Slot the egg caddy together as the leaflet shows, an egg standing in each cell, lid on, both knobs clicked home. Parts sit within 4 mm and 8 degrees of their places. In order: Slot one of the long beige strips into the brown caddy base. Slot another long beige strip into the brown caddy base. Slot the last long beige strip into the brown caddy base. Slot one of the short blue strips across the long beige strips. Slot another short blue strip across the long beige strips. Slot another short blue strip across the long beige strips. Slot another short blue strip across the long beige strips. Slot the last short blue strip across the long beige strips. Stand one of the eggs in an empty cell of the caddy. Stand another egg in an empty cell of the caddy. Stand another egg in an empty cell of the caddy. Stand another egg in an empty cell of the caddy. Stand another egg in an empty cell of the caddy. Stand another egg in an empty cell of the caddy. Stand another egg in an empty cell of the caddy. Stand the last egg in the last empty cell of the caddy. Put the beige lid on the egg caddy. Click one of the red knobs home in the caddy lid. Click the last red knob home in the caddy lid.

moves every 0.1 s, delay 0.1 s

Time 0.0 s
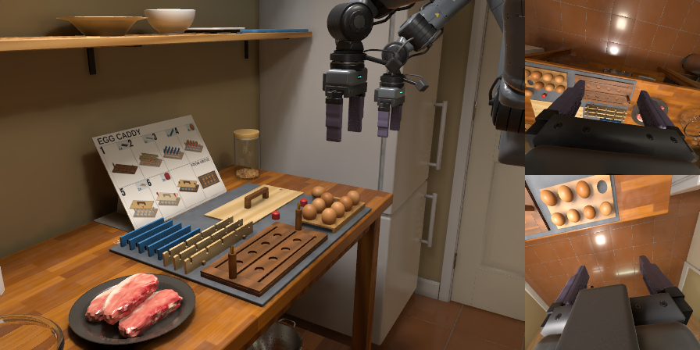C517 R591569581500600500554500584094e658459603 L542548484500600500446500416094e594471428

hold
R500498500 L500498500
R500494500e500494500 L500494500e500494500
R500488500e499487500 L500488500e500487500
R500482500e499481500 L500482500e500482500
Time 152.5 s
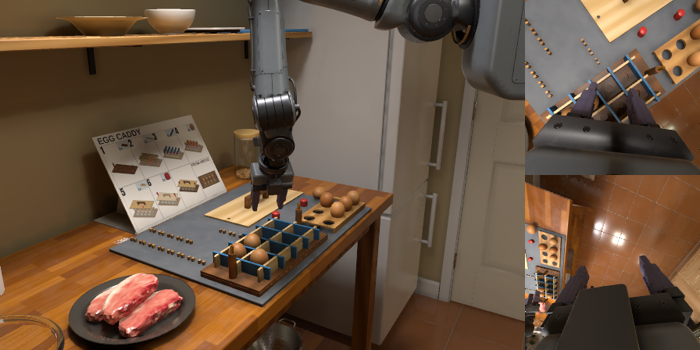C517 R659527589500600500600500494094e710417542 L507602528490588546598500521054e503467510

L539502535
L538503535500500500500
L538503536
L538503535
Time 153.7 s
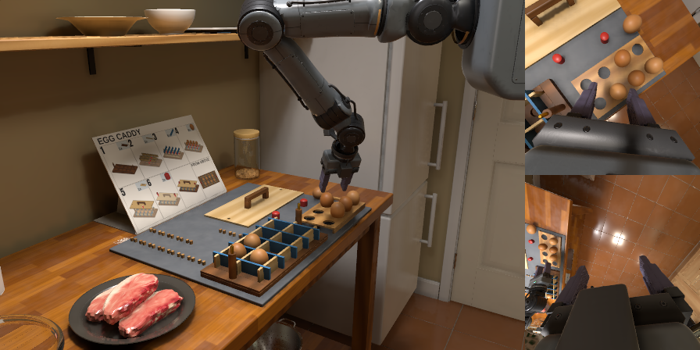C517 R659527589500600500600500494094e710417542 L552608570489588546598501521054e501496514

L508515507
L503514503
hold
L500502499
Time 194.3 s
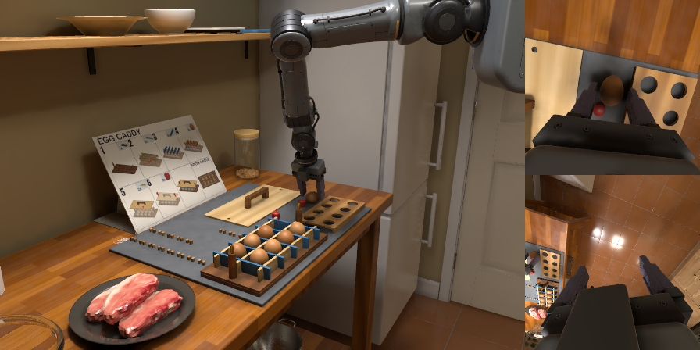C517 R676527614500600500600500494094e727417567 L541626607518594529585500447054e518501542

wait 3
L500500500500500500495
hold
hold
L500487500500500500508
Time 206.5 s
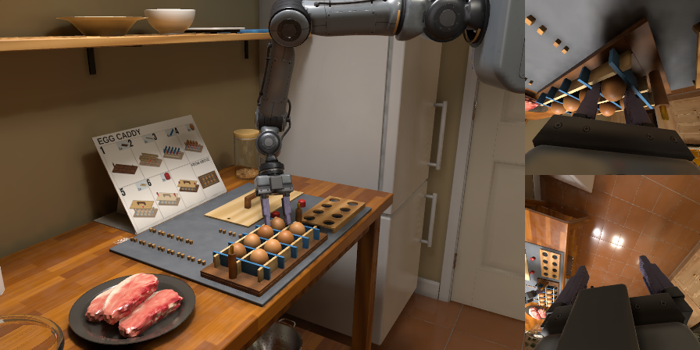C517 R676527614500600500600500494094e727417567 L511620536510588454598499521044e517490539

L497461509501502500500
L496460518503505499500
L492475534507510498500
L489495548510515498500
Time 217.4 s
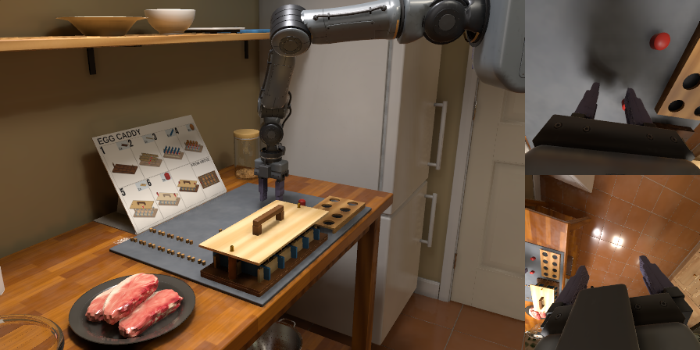C517 R676527614500600500600500494094e727417567 L507624590500600500584500445046e518497542

hold
B496499500
B484496500
B472492500
B467490500
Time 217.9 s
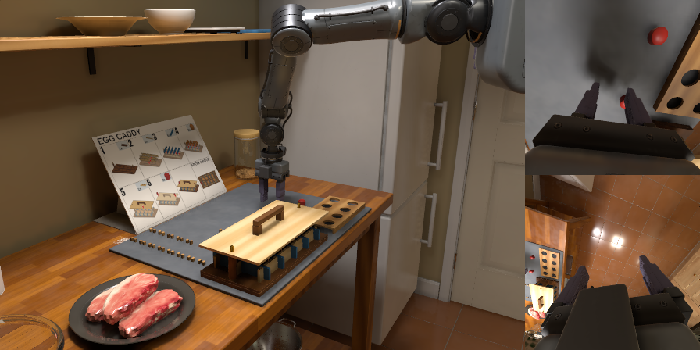C517 R677527608500600500600500494094e728417560 L508624583500600500584500445046e519497535

B473492500
B487496500
hold
hold
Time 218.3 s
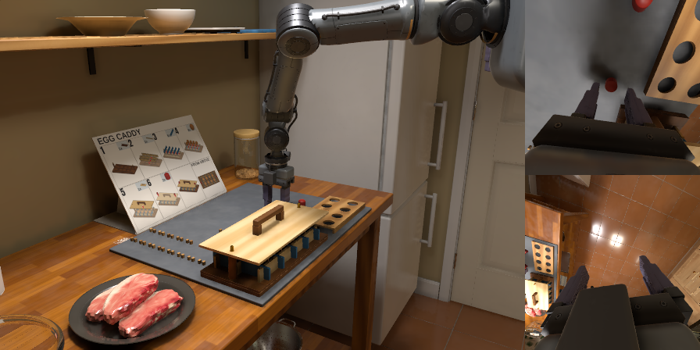C517 R679527600500600500600500494094e730417553 L510624575500600500584500445046e521497528

hold
hold
hold
L500507500
L500514500
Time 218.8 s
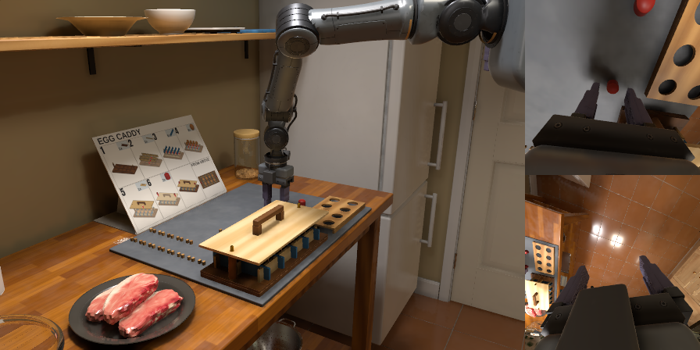C517 R679527601500600500600500494094e730417553 L510624576500600500584500445046e521497528

L501516499
L500513499500500500460
L500508500500500500460
L500504501500500500460
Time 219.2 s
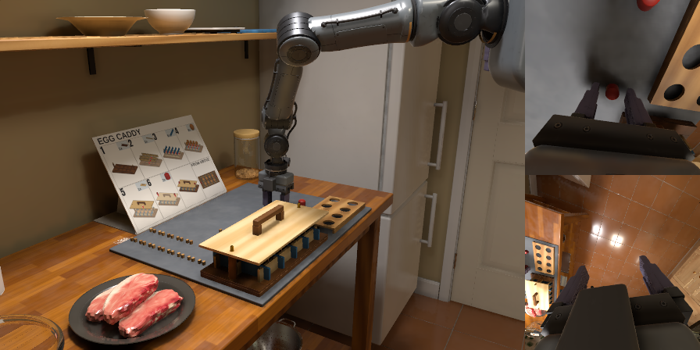C517 R679527601500600500600500494094e730417553 L510631576500600500584500446046e522503529

L499502501
L500501500500500500468
hold
hold
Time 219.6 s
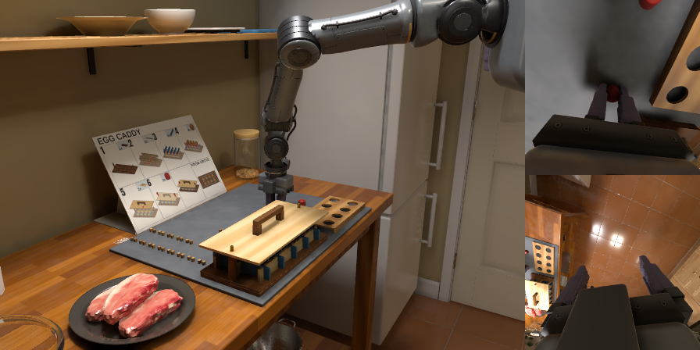C517 R679527601500600500600500494094e730417553 L510631576500600500584500445023e522504529

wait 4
L501501500
hold
hold
L501488500
L500474499
L495461495
L493457487
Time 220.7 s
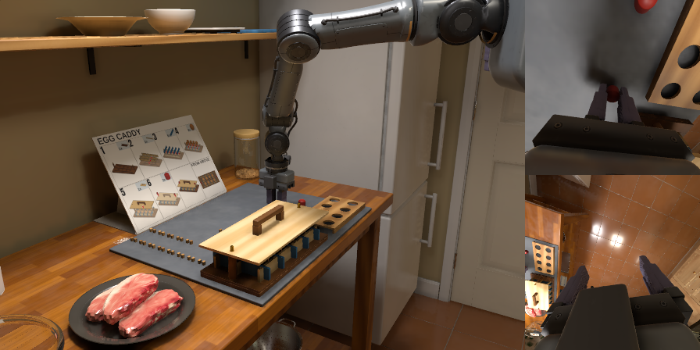C517 R679527601500600500600500494094e730417553 L510624576500600500584500445023e520494527

L487462475
L482470465
L479479458
L478486456
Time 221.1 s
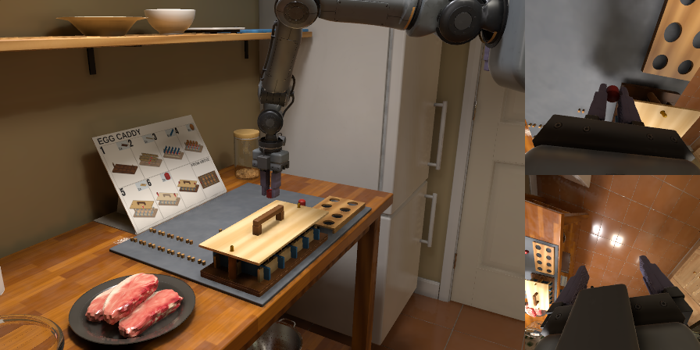C517 R679527601500600500600500494094e730417553 L505609566500600500584500445023e521479524

L478492454
L477495453
L476497453
L477498453
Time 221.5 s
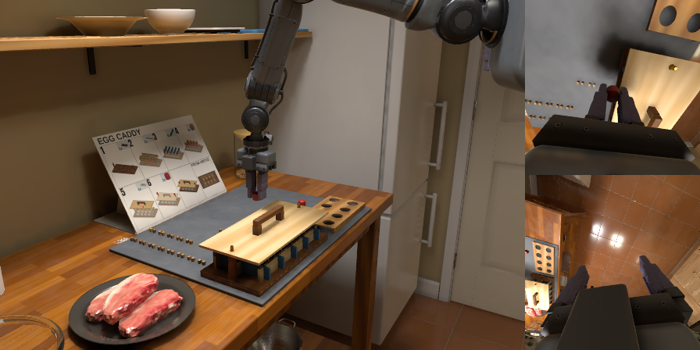C517 R679527601500600500600500494094e730417553 L495605546500600500584500446023e523468521

L478499453e500499491
L478499452
L479498452
L480498452
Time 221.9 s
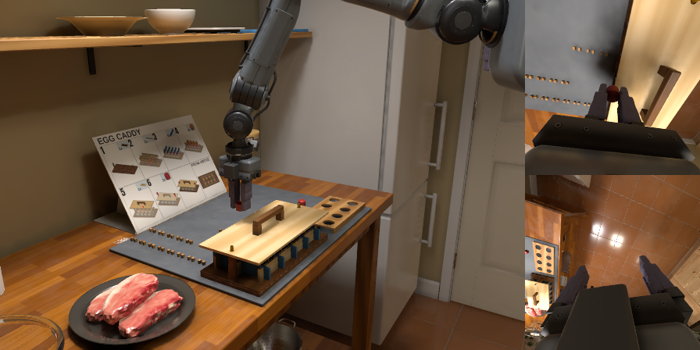C517 R679527601500600500600500494094e730417553 L485604525500600500584500445023e523467518

L481498452
L482497451
L486496451
L492496454
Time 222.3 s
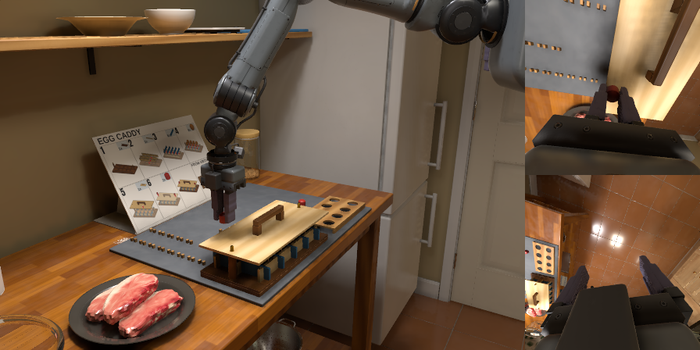C517 R679527601500600500600500494094e730417553 L476603501500600500584500445023e522472515

L506495463
L519494472
L522499480e502492494
L517506487
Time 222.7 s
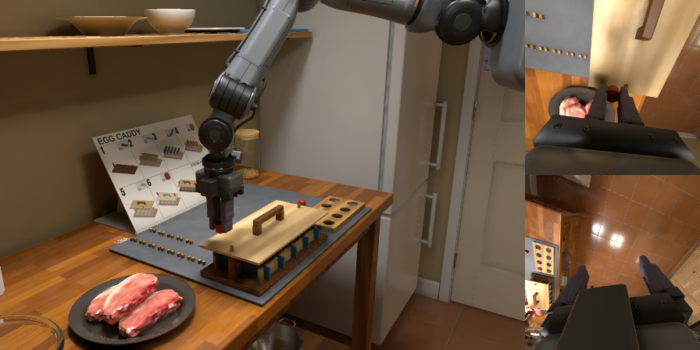C517 R679527601500600500600500494094e730417553 L479601487500600500584500445023e522472514

L510511494
L504512498
L500508501
hold
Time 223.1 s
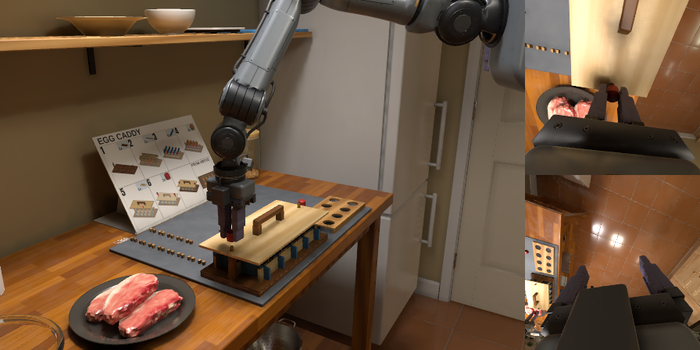C517 R679527601500600500600500494094e730417553 L484605483500600500584500445023e521475513

hold
hold
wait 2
L500503499
L500506499
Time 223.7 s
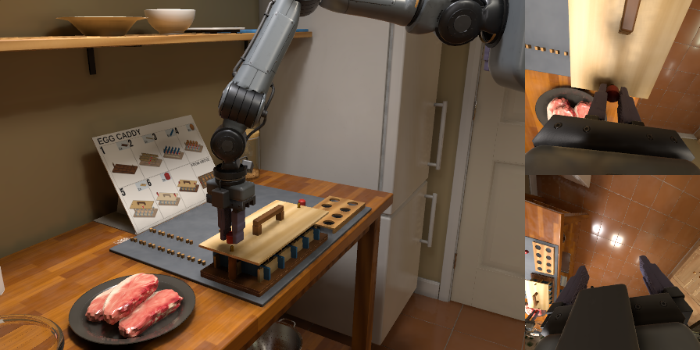C517 R679527601500600500600500494094e730417553 L484606483500600500584500445023e521475513

L500507500
L500506500
L500505500
L500504500
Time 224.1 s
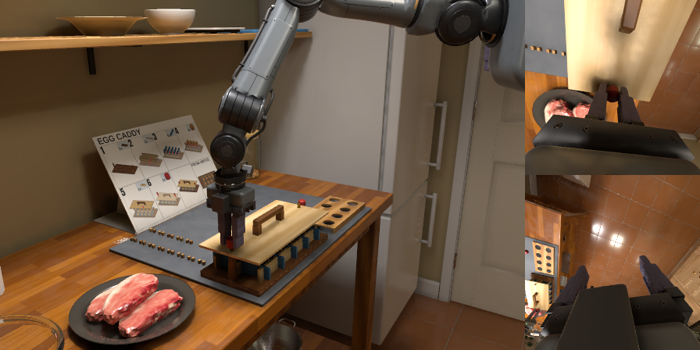C517 R679527601500600500600500494094e730417553 L484608483500600500584500445023e521478513

hold
L500501500
hold
hold
L500502500e499506504
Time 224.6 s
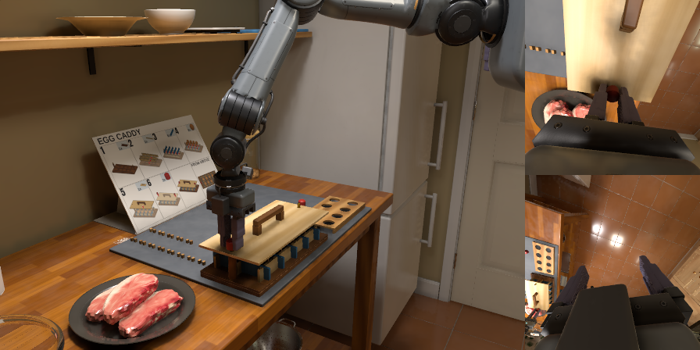C517 R679527601500600500600500494094e730417553 L483609483500600500584500445023e521479513

L500505500e499508506
L500506500e499508505
L500505500e499509505
L501507501
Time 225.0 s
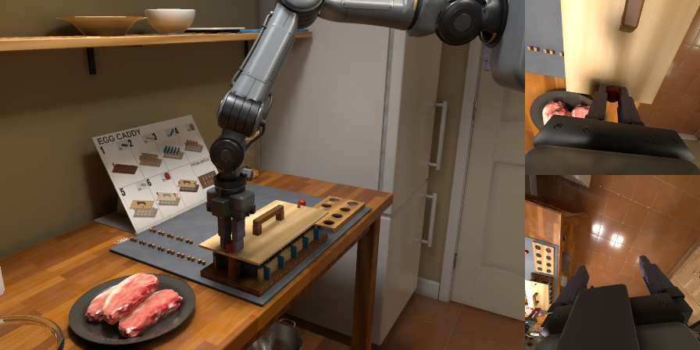C517 R679527601500600500600500494094e730417553 L483610483500600500584500446023e520482516

L501508500
hold
L500507500
hold
